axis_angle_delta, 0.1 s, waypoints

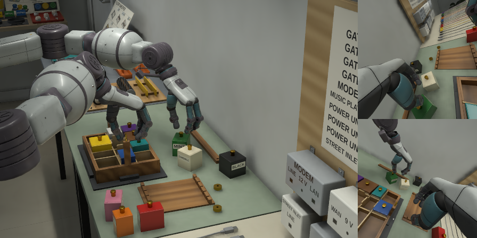R 669 -205 1042, 2 5 -100, 100 -9 1, 32, tips 22 32 153, 34 84 155, 9 84 155. L 889 -58 972, -1 0 -100, -59 81 1, 31, tips 21 -32 153, 34 -83 155, 9 -84 155. Base. Camera 364 -1605 1708, 29 87 -40, 95 -32 -2

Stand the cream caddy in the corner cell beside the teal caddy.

right position: -3.0 -7.7 -1.9; rotation: -0.40 0.34 0.85 1.5; gripper: 3.2; thumb: 0.0 0.0 0.0; index: -0.1 0.0 0.0; middle: 0.0 0.0 0.0
left position: 0.0 -5.3 -1.3; rotation: 0.19 -0.37 0.91 0.3; gripper: 3.2; thumb: 0.0 0.0 0.0; index: 0.0 0.0 0.0; middle: 0.0 0.0 0.0
base: 0.0 0.0 0.0
